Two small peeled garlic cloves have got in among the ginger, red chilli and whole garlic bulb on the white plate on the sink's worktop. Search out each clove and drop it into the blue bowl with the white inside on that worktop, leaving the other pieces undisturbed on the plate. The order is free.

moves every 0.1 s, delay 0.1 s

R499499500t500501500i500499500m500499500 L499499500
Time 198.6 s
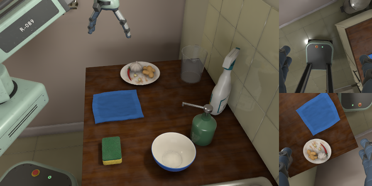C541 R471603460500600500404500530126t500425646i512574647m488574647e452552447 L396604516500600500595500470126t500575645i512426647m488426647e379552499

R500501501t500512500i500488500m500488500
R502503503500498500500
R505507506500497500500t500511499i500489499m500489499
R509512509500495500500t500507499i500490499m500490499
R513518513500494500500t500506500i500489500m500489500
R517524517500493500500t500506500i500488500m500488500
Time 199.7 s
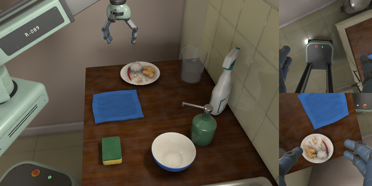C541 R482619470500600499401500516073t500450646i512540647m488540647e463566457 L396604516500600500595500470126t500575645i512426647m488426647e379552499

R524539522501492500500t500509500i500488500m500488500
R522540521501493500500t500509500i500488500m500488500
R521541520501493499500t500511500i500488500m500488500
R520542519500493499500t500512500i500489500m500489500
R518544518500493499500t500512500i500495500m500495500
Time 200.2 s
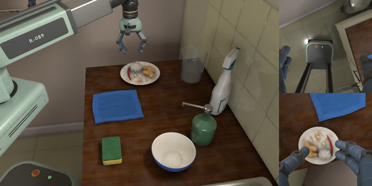C541 R492638479500600500400500505038t500466646i512521647m488521647e472579465 L396604516500600500595500470126t500575645i512426647m488426647e379552499

R516544516500493500500t500512500i500496500m500496500
R513543513500493500500t500512500
R510538509500493500500t500503499i500495499m500495499
R506532506500493499500t500510496i500490497m500490497
R503524504501494499500t500504499i500497499m500497499
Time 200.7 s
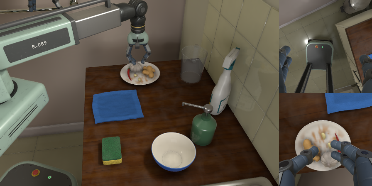C541 R498655485500600499400500494018t500479645i512514646m488514646e478594470 L396604516500600500595500470126t500575645i512426647m488426647e379552499

R501517502501495499500t500511497i500495498m500495498
R500510501t500498501i500503501m500503501
Rt500498502i500505502m500505502
hold
hold
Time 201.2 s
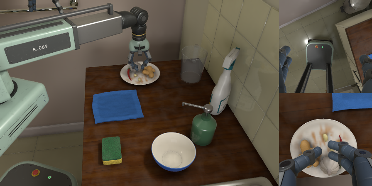C541 R499660485501600500400501490015t500483645i512515646m488515646e478598470 L396604516500600500595500470126t500575645i512426647m488426647e379552499

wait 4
R499498500
hold
hold
R499498500
hold
hold
R499500500
R499504500
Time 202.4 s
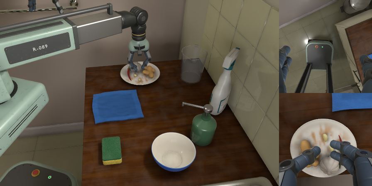C541 R498660485501600500400501490018t500482646i512517647m488517647e478597470 L396604516500600500595500470126t500575645i512426647m488426647e379552499

R500509500
R500519501
R500527501
R499532500
R499530500t500501500i500499500m500499500
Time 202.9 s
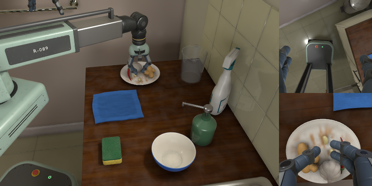C541 R499668485501600500400501490018t500482646i512517647m488517647e478604470 L396604516500600500595500470126t500575645i512426647m488426647e379552499

R499523500t500504499i500497499m500497499
R500516500500500500500t500503500i500497500m500497500
R499509500t500503499i500497499m500497499
Rt500499500i500501500m500501500
R500501500t500500501i500499500m500499500
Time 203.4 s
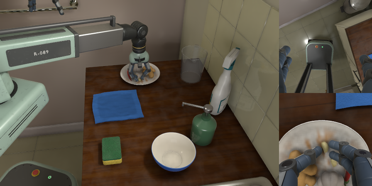C541 R498675485500600500400500490012t500485645i512514646m488514646e478610470 L396604516500600500595500470126t500575645i512426647m488426647e379552499

hold
R500500500t500504500i500496500m500496500
Rt500505500i500495500m500495500
Rt500506500i500495500m500495500
Rt500505500i500495500m500495500
Rt500500499i500501500m500495500
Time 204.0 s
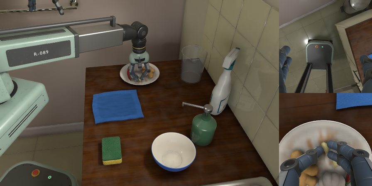C541 R499675485501600500400501490004t500489646i512511647m488509647e478610470 L396604516500600500595500470126t500575645i512426647m488426647e379552499

Rt500502499i500499499m500499500
Rt500505498i500496498m500499499
Rt500508497i500494498m500498498
hold
Rt500506498m500497499
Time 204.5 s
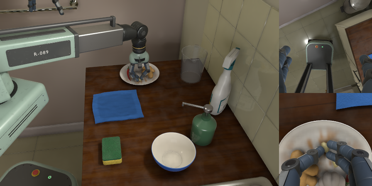C541 R499675485501600500400501490001t500490645i512510647m488507646e478610470 L396604516500600500595500470126t500575645i512426647m488426647e379552499

hold
hold
R499498500
R499495500
R499488500
R499480501m500499499
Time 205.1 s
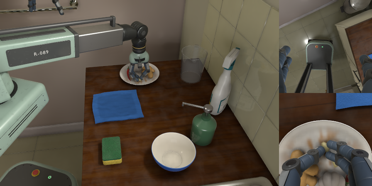C541 R498675485500600500400500490001t500491645i512510647m488507646e478609470 L396604516500600500595500470126t500575645i512426647m488426647e379552499

R499472501t500504498
R499468500
R500470500
R500477500
R500486500
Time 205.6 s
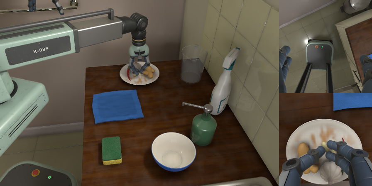C541 R498664485501600500400501490001t500491645i512510647m488507646e478600470 L396604516500600500595500470126t500575645i512426647m488426647e379552499

hold
hold
hold
R500495497500501500500
R501490493500503500500
R503482483500506500500
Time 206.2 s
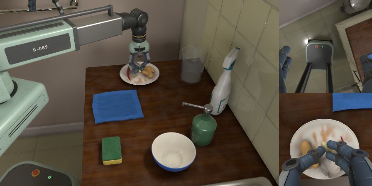C541 R499661485500600500400500491001t500491645i512510647m488507646e478598469 L396604516500600500595500470126t500575645i512426647m488426647e379552499

R505476473500509500500
R507475459500511500500
R508478447500512500500
R509484439499512500500
R510491435499512500500
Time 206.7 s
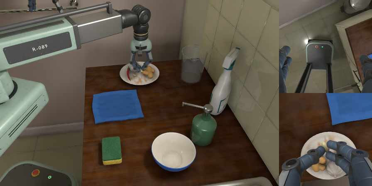C541 R502652467500600500400500506001t500491645i512510647m488507646e480591455 L396604516500600500595500470126t500575645i512426647m488426647e379552499

R510495434499512500500
R510498433500512500500
R510498433500512500500
R510499433500512500500
R510499433499512500500
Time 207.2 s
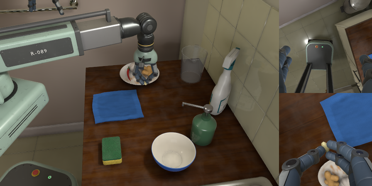C541 R506651440500600501403500523001t500491645i512510647m488507646e482590432 L396604516500600500595500470126t500575645i512426647m488426647e379552499

R510499433499512500500
R510499433499511500500
R511499434500511500500
R513499434500512500500
R516499435499512500500
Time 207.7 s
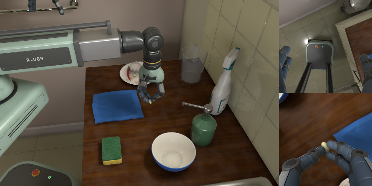C541 R510651415500600501407500537001t500491645i512510647m488507646e486590409 L396604515500600500595500470126t500575645i512426647m488426647e379552499

R519499435499512500500
R521499436499512500500
R522502437499511500500
R523507439499511500500
R522520446499508500500
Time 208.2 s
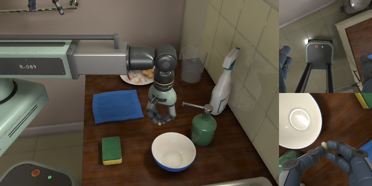C541 R518652388500600500415500552001t500491645i512510647m488507646e495591388 L396604515500600500595500470126t500575645i512426647m488426647e379552499

R519532455500506500500i500493497m500499500
R513541471
R508541484t500503499i500495498
R503534495t500501500i500499500m500499500
R501524499t500499500i500501500m500501500
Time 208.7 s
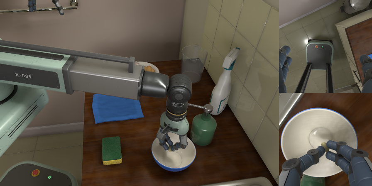C541 R525666373499600501418499558001t500491645i512510646m488507646e501604377 L396604515500600500595500470126t500575645i512426647m488426647e379552499

R499513501t500497500i500504500m500504500
Rt500495500i500505500m500506500
Rt500492500i500507500m500508500
Rt500494500i500504500
Rm500505501
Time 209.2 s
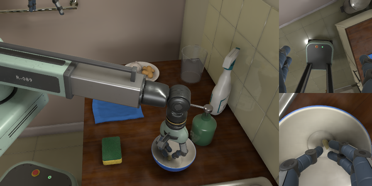C541 R525671373499600500418499558014t500484646i512516647m488513646e501607377 L396604515500600500595500470126t500575645i512426647m488426647e379552499

hold
R500495501
R500490501500498499500
R499479503500496499500
R497467506500494500500
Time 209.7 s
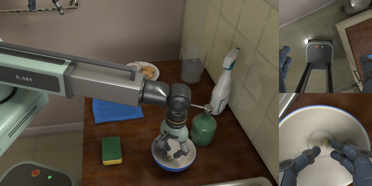C541 R525668373500600500417500556018t500482646i512517647m488517647e501605378 L396604515500600500595500470126t500575645i512426647m488426647e379552499

R492458516500493500500
R487454529500492500500
R481460543500491500500
R476472554500490500500
R474485561500490500500
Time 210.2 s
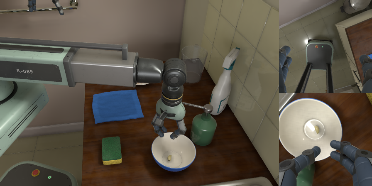C541 R520653386500600500411500546018t500482646i512517647m488517647e495592388 L396604515500600500595500470126t500575645i512426647m488426647e379552499

R474494565500490500500
R475497567500491500500
R477498568500491500500
R479498568500491500500
R482499569500490500500
